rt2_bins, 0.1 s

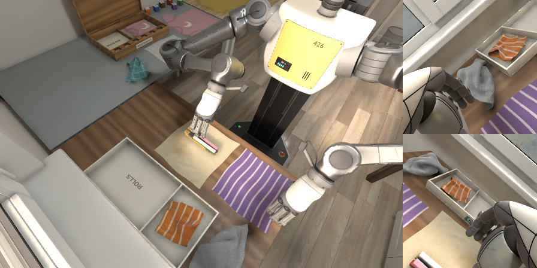R 534 -121 152, 0 0 -100, 99 13 0, 68, tips 12 9 134, 25 92 135, 6 95 135, -11 94 131. L 610 234 144, 0 0 -100, -99 14 0, 63, tips 12 -11 134, 25 -91 135, 7 -91 135, -11 -91 131. Base. Camera 921 121 774, -46 -32 -83, -64 77 6

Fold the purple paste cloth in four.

0 128 138 124 128 128 127 90 128 128 128 128 127 128 128 128 128 128 128 128 125 128 124 127 128 131 96 128 128 128 128 128 128 128 128 128 128 128 128 128 128 128
